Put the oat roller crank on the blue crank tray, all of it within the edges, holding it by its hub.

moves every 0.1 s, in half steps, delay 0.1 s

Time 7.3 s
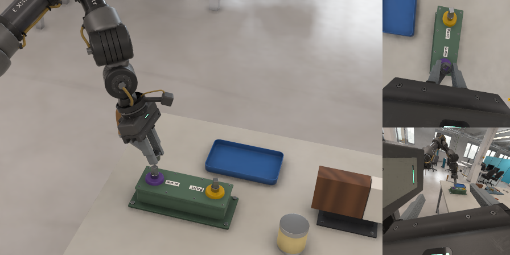C538 R380683422549507587580457459110e306727349 L491741535538592486463501407025e442643591

hold
hold
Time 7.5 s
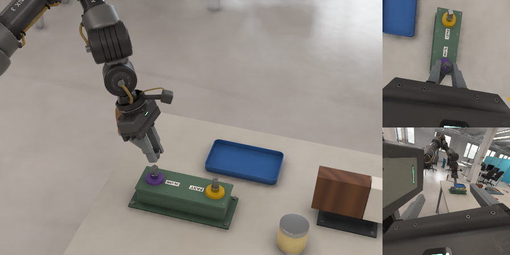C538 R380683422549507587580457459110e306727349 L491740535538592486463501407025e442643591

hold
hold
L517498508
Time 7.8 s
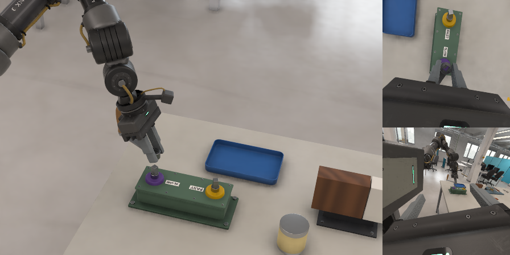C538 R380683422549507587580457459110e306727349 L491741535537592486463501407025e442643591

L537498514
L558498523501496502500
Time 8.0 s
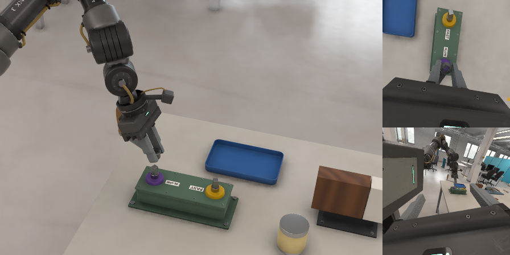C538 R380683422549507587580457459110e306727349 L493740536538592486463501407025e442644591

L574500529500492500500
L590500535502490499500
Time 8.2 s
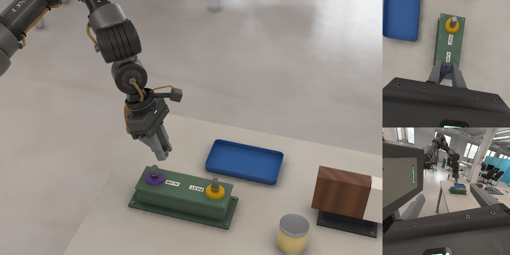C538 R380683422549507587580457459110e306727349 L500740538537592486464500407025e444646591

L602498538502488499500
L610498541502486499500
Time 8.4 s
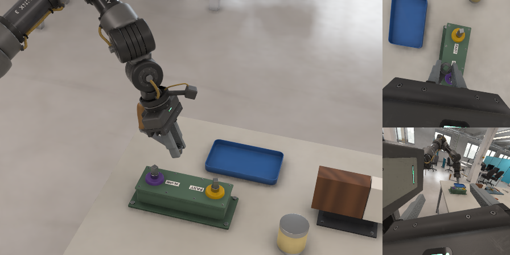C538 R380683422549507587580457459110e306727349 L507741541538592487467501406025e445647591

L613498542500484500500e543526474
L611500543500484500500e546526466
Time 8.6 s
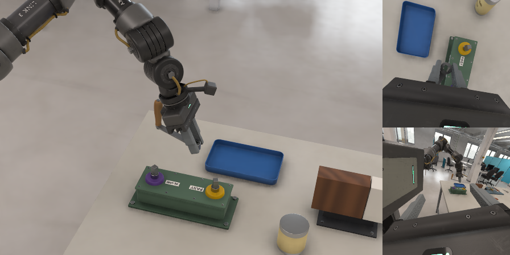C538 R380683422549507587580457458110e306727349 L521741546538592490472501404025e451651587

L613502542502484499500e551528458
L610514541501484497500e557534451
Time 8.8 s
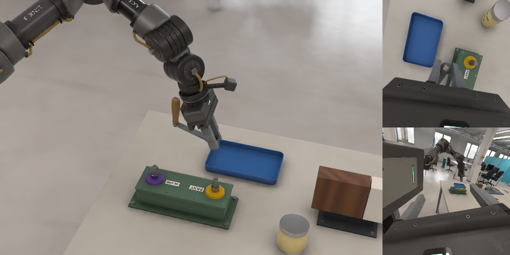C538 R380683422549507587580457458110e306727349 L532741550538592492478500403025e457654583

L606526538501484497500
L594546535501486497500
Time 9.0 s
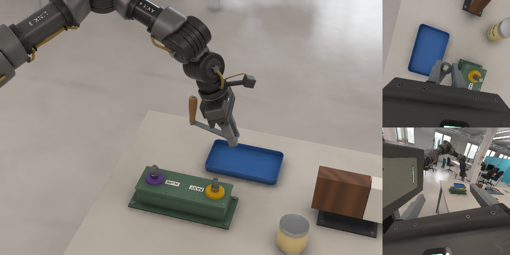C538 R380683422549507587580457458110e306727349 L541742553539592493482501402025e460656580

L578562529502488499500
L555570522502492499500
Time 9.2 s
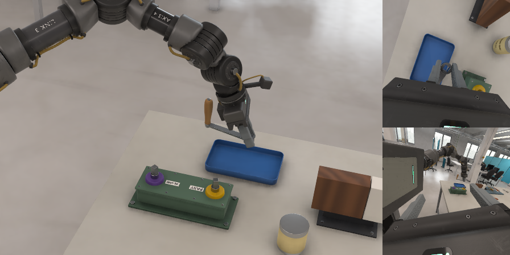C538 R380683422549507587580457458110e306727349 L551746557539592496487501401025e466660574

L536568513
L520554506499498498500
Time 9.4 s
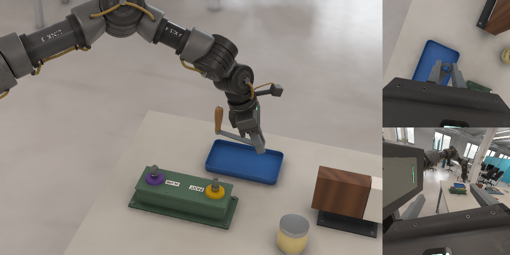C538 R380683422549507587580457458110e306727349 L558755560539592498490501400025e472668567

L510538502
L503520501
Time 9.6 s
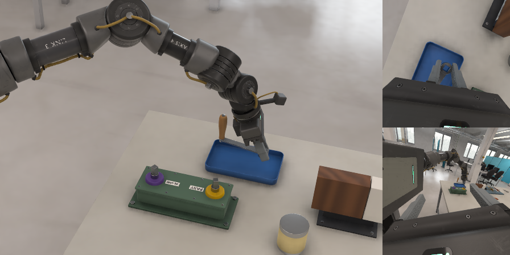C538 R380683422549507587580457459110e306727349 L560761561540592497491501400025e474671565

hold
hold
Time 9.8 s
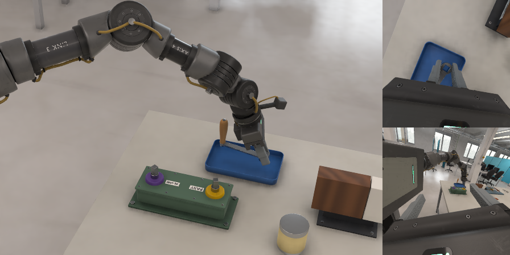C538 R380683422549507587580457459110e306727349 L560763561540592497491501400025e474672565

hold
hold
